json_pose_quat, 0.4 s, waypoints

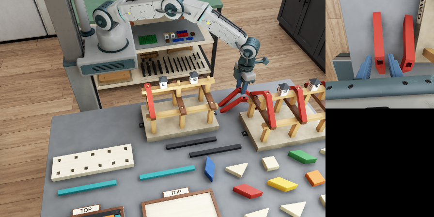R 619 -407 933, 1 0 -100, 8 -100 0, 34. Base. Camera 118 -1283 1816, 10 68 -73, 98 -18 -4
{"arm": {"position": [0.619, -0.407, 0.933], "rotation": [0.001, -0.999, -0.042, -0.004], "gripper": 0.034}, "base": [0.000, 0.000, 0.000]}

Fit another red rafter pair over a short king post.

{"arm": {"position": [0.619, -0.407, 0.930], "rotation": [0.000, -0.999, -0.042, -0.004], "gripper": 0.000}}
